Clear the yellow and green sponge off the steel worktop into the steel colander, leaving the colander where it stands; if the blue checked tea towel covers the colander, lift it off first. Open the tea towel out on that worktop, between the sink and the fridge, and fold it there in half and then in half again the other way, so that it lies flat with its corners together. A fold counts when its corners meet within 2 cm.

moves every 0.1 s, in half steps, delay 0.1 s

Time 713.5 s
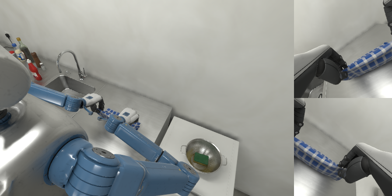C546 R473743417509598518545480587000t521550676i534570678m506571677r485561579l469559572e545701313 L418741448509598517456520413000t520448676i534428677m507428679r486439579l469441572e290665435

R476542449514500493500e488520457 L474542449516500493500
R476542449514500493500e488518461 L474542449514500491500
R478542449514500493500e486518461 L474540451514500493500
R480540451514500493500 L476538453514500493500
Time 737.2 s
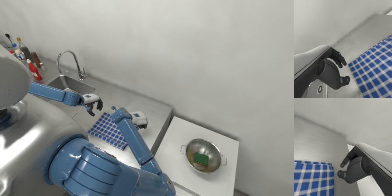C546 R490755420502600501580498560004t521549676i522585678m509562601r486558591l469556581e523719307 L410745450501600502455503411045t522466676i534401678m509400678r486443594l470445585e286660434

R521486471500462502500m500500503e566462451
R521486471500464502500l501499502e564458451
R519486473502466500500m500500502e560456453
R517486477502470502500
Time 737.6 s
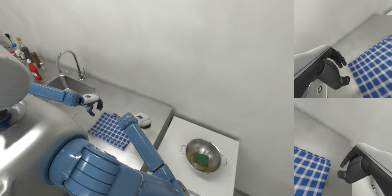C546 R494752414502600501558498581004t521549676i522585678m509562605r486558593l469556584e540708294 L410745450501600502455503411045t522466676i534401678m509400678r486443594l470445585e286660434

R513490481500478502500
R508492490500486502500
hold
R502498498
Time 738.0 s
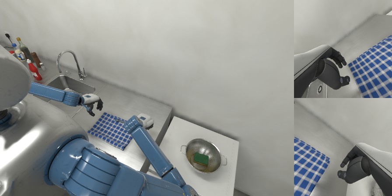C546 R496750411502600502546498589004t521549676i522585678m509562606r486558594l470555585e546704290 L410745450501600502455503411045t522466676i534401678m509400678r486443594l470445585e286660434

hold
hold
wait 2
R498500498
hold
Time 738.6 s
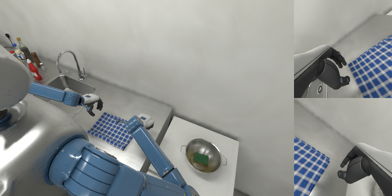C546 R497750411501600502546498589004t521549676i522585678m509562606r486558594l470555585e546704290 L410745450501600502455503411045t522466676i534401678m509400678r486443594l470445585e286660434

hold
hold
R494504504500494500500t500496500i499503500
R491510512500488500500t500493500i499507500
R487514517500484500500t500490500i499510500
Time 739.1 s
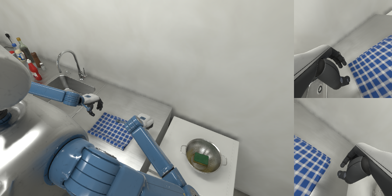C546 R495752412501600502542498591008t521545676i522587678m509562606r486558594l470555585e546704291 L410745450501600502455503411045t522466676i534401678m509400678r486443594l470445585e286660434

R485514519500482500500t500489500i499512500
R485514519500482500500t500490500i499511500
R485514519502482500500i500507500
R485514517502484502500
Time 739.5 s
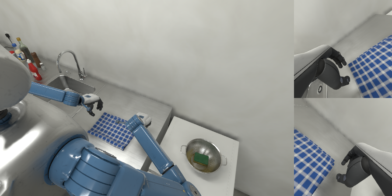C546 R492755416501600501531499595025t521534676i521599678m509562606r486558594l470555585e546703293 L410745450501600502455503411045t522466676i534401678m509400678r486443594l470445585e286660434

R485514517500484502500
R485514517500482502500
R485514519500482500500
R485514519502484500500
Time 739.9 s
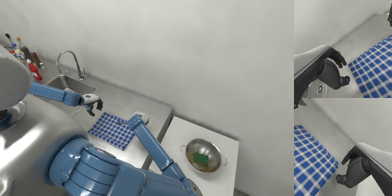C546 R489759421501600500517500599028t521532676i522601678m509562606r486558594l470555585e546703298 L410745450501600502455503411045t522466676i534401678m509400678r486443594l470445585e286660434

R485514519502484500500
R487512515500484502500
R491510512500486502500
R494504506
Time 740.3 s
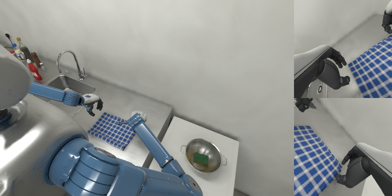C546 R486762425500600500505500600028t521532676i522601678m509562606r486558594l470555585e547702301 L410745450501600502455503411045t522466676i534401678m509400678r486443594l470445585e286660434

hold
hold
hold
hold
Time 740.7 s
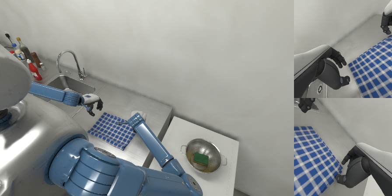C546 R485763425500600501504499600028t521532676i522601678m509562606r486558594l470555585e547702301 L410745450501600502455503411045t522466676i534401678m509400678r486443594l470445585e286660434

R502510498502500500500e502498502
R502520498
R502526496502500500500
R502524498504500500500
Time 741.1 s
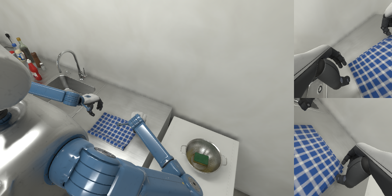C546 R486766425500600501504499600028t521532676i522601678m509562606r486558594l470555585e547702301 L410745450501600502455503411045t522466676i534401678m509400678r486443594l470445585e286660434

R502522498504500500500
R502520496504500500500
R500512496
Rt500501500i499498500
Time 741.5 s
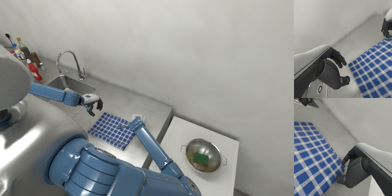C546 R486770425500600503504497600027t521533676i522601678m509562606r486558594l470555585e545704299 L410745450501600502455503411045t522466676i534401678m509400678r486443594l470445585e286660434

Rt500504501i499495500
R502504496i500495500
R502504494
Rt501512498i501488498m500500498r500500499l500500499
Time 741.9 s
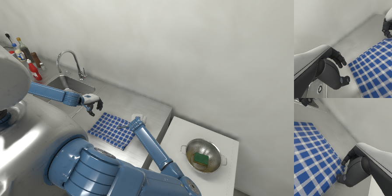C546 R486770425500600503504497600023t521535677i522597678m509562605r486558594l470555585e545704299 L410745450501600502455503411045t522466676i534401678m509400678r486443594l470445585e286660434

R502506494t502522494i503478494m500499495r500500496l501500496
Rt502521494i503479494l501501496
R500502494t501509498i501491498m500500495r500500496l501501496
R500498494t500498502i499503502m500500495r500500496l501501496
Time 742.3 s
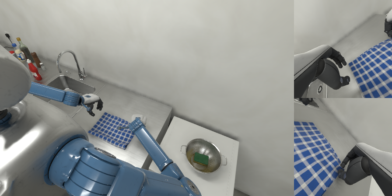C546 R486771425500600503504497600000t523553672i524578674m509561601r486557590l470556581e545704298 L410745450501600502455503411045t522466676i534401678m509400678r486443594l470445585e286660434

Rt499495502i498505502r500500496
Rt499495502i499505502m500500496r500501496l500501497
Rm500500496r500501496l500501497
Rt499496502i499503502m500501497
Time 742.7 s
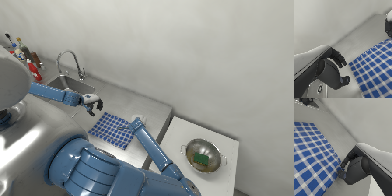C546 R486770424500600504504496600001t522550674i523583676m509561596r486558585l470557577e545704297 L410745450501600502455503411045t522466676i534401678m509400678r486443594l470445585e286660434

Rm500501501r499501500l500500501
Rm500500503r499500503l500499503
Rm500500505r500500504l500499504
hold
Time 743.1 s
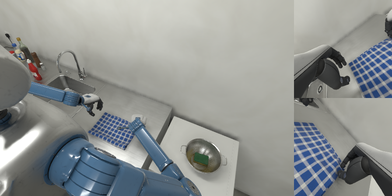C546 R486770424500600504504496600003t522549675i522585678m509562596r486558586l469557577e545704297 L410745450501600502455503411045t522466676i534401678m509400678r486443594l470445585e286660434

R500502496t500495501i500503500m500500503r500500503l501500502
Rt500491501i500508500m499500503r500500503l501499503
Rt500488501i499511500m499501505l501498504
Rt500488501i499510501m500500503r500500503
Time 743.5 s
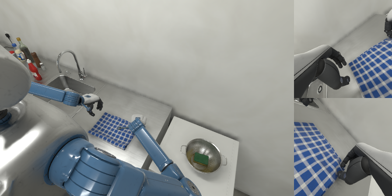C546 R486770424500600504504496600009t521546676i522589677m509562600r486558590l470556581e545704297 L410745450501600502455503411045t522466676i534401678m509400678r486443594l470445585e286660434

Rt500489501m500500503r500500503l500500503
Rt500490501m500500502
R500504494t500491501m500500502r500499502
hold
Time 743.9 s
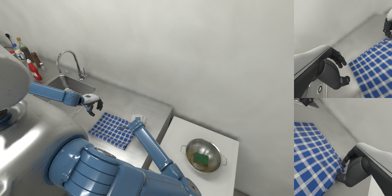C546 R486770424500600504504496600021t521537676i522597678m509562604r486558593l470555585e545704298 L410745450501600502455503411045t522466676i534401678m509400678r486443594l470445585e286660434

hold
Rt500494501
hold
R502502496
R502490494t501495502
R500476494t501497502
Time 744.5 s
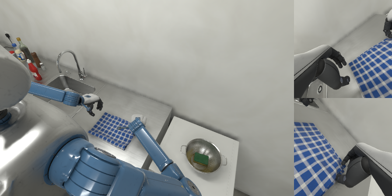C546 R486770424500600503504497600026t521533676i522597678m509562605r486557594l470556585e545704297 L410745450501600502455503411045t522466676i534401678m509400678r486443594l470445585e286660434

R500464496t501502500
R500460498t500505499
R504462494500502500500
R508466490500506500500t499503499
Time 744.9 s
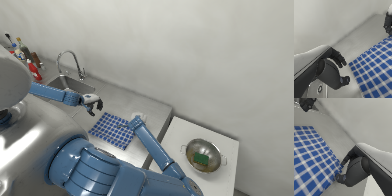C546 R486762423500600504505496600024t522534677i522597678m509562605r486557594l470556585e547702297 L410745450501600502455503411045t522466676i534401678m509400678r486443594l470445585e286660434

R513468481500516500500e506494496
R519472475498524500500e500500490
R524474467498530500500e493506484
R528474463498534500500
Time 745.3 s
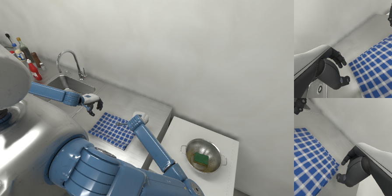C546 R489756420500600504518496598023t521536676i522598678m509562605r486557594l470556585e548701295 L410745450501600502455503411045t522466676i534401678m509400678r486443594l470445585e286660434

R528476461498534500500
R526478465498532500500
R521484473498524498500
R513488481498516498500
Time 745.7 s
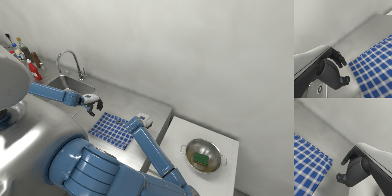C546 R495751412500600504541497591023t521536676i522598678m509562605r486557594l470556585e546703290 L410745450501600502455503411045t522466676i534401678m509400678r486443594l470445585e286660434

hold
hold
R500500498
hold
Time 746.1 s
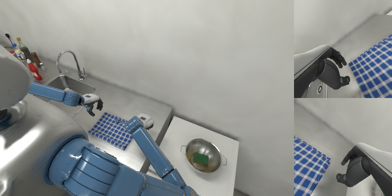C546 R496751411501600503545497589023t521536676i522598678m509562605r486557594l470556585e545704289 L410745450501600502455503411045t522466676i534401678m509400678r486443594l470445585e286660434

Rt501500500
Rt521507501i499516501m499499506r500500502
Rt556535489i501551496m498512543r499500524l500499509
Rt571563467i507582478m494572573r494538569l495511542
R500498498500502500500t551582445i511580465m497636546r490612565l482559562
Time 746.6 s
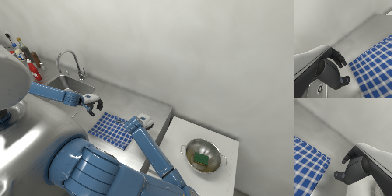C546 R496751411501600503545497589023t546545677i521617680m508561618r486556600l470555587e545704289 L410745450501600502455503411045t522466676i534401678m509400678r486443594l470445585e286660434

Rt503582437i513551469m499634501r490639522l469607533
Rt484552459i510521483r495608477l477600499
Rt486521484i506508492m502523483r500534483l491549485
Rt500497503i497489510m500499500r500504496l499514490
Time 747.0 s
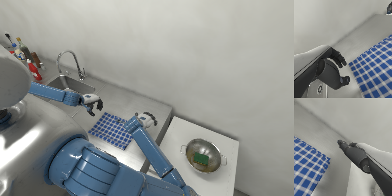C546 R496751411501600503546497589037t585644607i536698644m506708655r475697647l442661634e545704289 L410745450501600502455503411045t522466676i534401678m509400678r486443594l470445585e286660434

Rt497479514i488448534m499439525r502463521l501492505
Rt483460519i486400539m500375502r505404514l509450516
Rt465444511i493388521m503368451r509371466l522400491
Rt455440494i499425503m504418434r508403430l524405451
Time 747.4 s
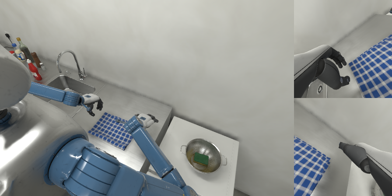C546 R496751411501600502546497589000t578625622i525649676m505643678r478654668l444649641e545704289 L410745450501600502455503411045t522466676i534401678m509400678r486443594l470445585e286660434

Rt466460490i501471496m503476456r505460438l508445443
Rt482478494i500496499l506488465
Rt493494496i500497499m500499492r500499491l505500491
R500500498t498497498i500497499m500500493r500500494l502501494
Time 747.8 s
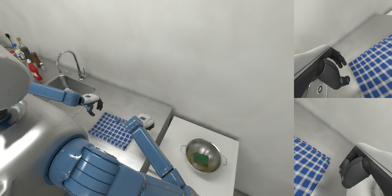C546 R496751411501600502546497589000t534567617i523576679m509562613r486557600l466554591e545704289 L410745450501600502455503411045t522466676i534401678m509400678r486443594l470445585e286660434

R494508506t496497497i501493498m500500494l502501495
R491518514
R489522521t498498499
R489524523
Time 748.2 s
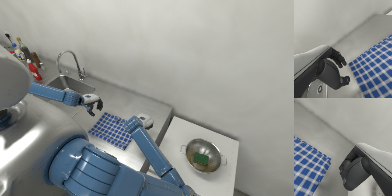C546 R495753412501600502546497589000t530564614i524570677m509562606r486557594l469555585e544706291 L410745450501600502455503411045t522466676i534401678m509400678r486443594l470445585e286660434

R489524523
R487524523e487510525
R487524523
R489524521
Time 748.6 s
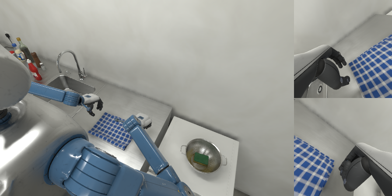C546 R493758418501600502546498589000t530563614i525568677m509562606r486557594l469555585e540708295 L410745450501600502455503411045t522466676i534401678m509400678r486443594l470445585e286660434

R489522521
R491518516
R494510508
hold
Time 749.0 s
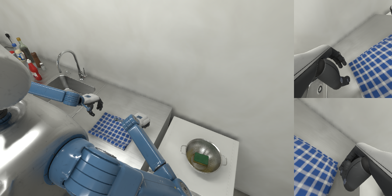C546 R490764423501600502546498589000t530563614i525568677m509562606r486557594l469555585e536711299 L410745450501600502455503411045t522466676i534401678m509400678r486443594l470445585e286660434

hold
hold
hold
R502508498
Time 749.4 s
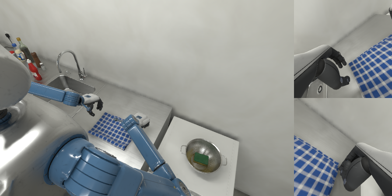C546 R490764423501600502546497589000t530563614i525568677m509562606r486557594l469555585e536711299 L410745450501600502455503411045t522466676i534401678m509400678r486443594l470445585e286660434

R502518498
R500522498
R500520496
R502520496
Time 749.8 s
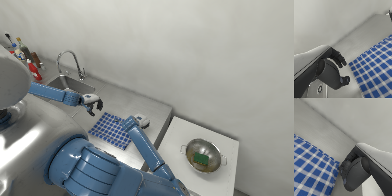C546 R490767423501600502546497589000t530563614i525568677m509562606r486557594l469555585e536712299 L410745450501600502455503411045t522466676i534401678m509400678r486443594l470445585e286660434

R502518498
R502510502
R504504504
R504504506
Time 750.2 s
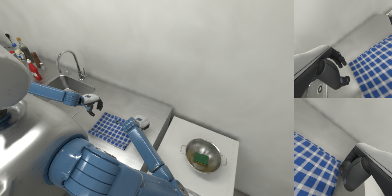C546 R491771423501600503546497589000t530563614i525567676m509562606r486557594l469555585e535712298 L410745450501600502455503411045t522466676i534401678m509400678r486443594l470445585e286660434

R504504506i499503501
R504502508
R506502506i499505502
hold
